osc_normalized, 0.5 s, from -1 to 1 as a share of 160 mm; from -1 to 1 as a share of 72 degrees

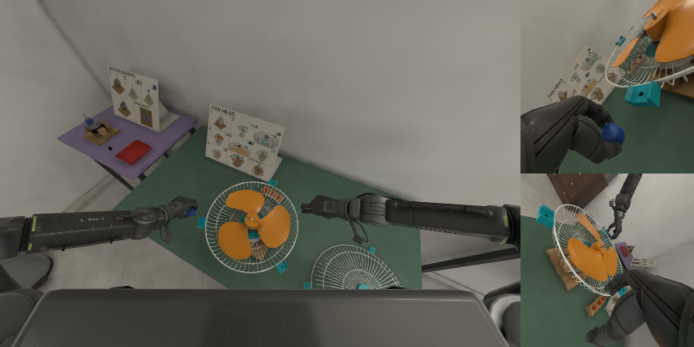R 368 -191 212, 29 2 -96, 25 96 9, 64, tips 13 1 105, 19 77 106, 6 78 106, -8 34 56, -18 33 50. L 401 276 144, 18 2 -98, -81 58 -14, 23, tips 13 -20 104, 20 -56 105, 5 -55 105, -8 -35 48, -18 -34 43. Base. Head 0 54. Camera 126 0 789, 58 0 -81, 0 -100 0

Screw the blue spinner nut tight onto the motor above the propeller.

[0.000, 0.000, 0.000, 0.000, 0.000, 0.000, -0.59, 0.000, 0.000, 0.000, 0.000, 0.000, 0.000, 0.000, 0.000, 0.000, 0.000, 0.000, 0.000, 0.000, 0.000, 0.000, -0.058, -0.613, 0.342, -0.045, 0.006, 0.104, 0.78, 0.000, 0.000, 0.000, 0.000, 0.000, 0.000, 0.000, 0.000, 0.000, 0.000, 0.000, 0.000, 0.000, 0.000, 0.000, 0.000, 0.000, 0.000, 0.000, 0.000]
